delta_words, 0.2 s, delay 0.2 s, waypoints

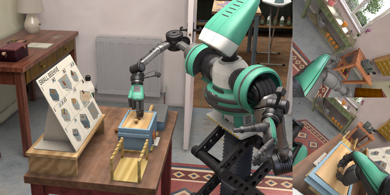R -29 821 1931, 2 100 -2, -4 -2 -100, 17, tips 15 31 124, 24 62 125, 6 63 125, -10 43 56, -22 41 51. L 313 618 1211, -92 17 -36, -39 -39 83, 96, tips 15 12 123, 21 -106 124, 4 -106 125, -13 -107 122, -28 -104 102. Base. Camera 952, 0 36 93, 100 0 0

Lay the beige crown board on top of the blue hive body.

R down 1 open 38t500475500i500515500m500513501r500498507l500498505 L right 0 B500500501
